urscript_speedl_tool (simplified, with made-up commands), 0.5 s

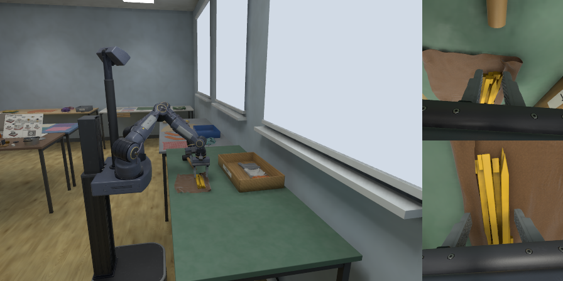R -66 631 1545, 0 100 0, -99 0 -13, 64. L -114 612 1718, 18 90 -40, 97 -10 20, 29. Base. Camera 688, 0 25 97, 100 0 0

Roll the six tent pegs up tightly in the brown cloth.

right: speedl(in_tool([0.073, 0.025, -0.018, 0.39, -0.01, -0.09]), a=5)
right: rq_move(145)
left: speedl(in_tool([-0.023, -0.028, 0.025, -0.33, 0.30, 0.12]), a=5)
left: rq_move(187)
set_base([0.000, 0.000, 0.000])
